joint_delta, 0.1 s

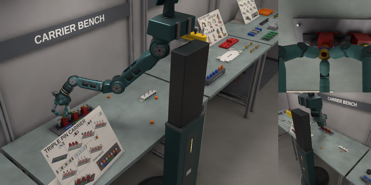R joints -37 38 62 23 -60 149, 517 386 86, 3 9 -100, -44 -89 -9, 19, tips 0 -19 136, 15 9 136, -14 8 136. Torso joints 791. Base. Camera -882 1165 1174, 59 -62 -52, -73 -69 -1

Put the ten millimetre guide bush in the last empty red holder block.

R499498491501509496485t500503498i496498498m504497497 B500500500
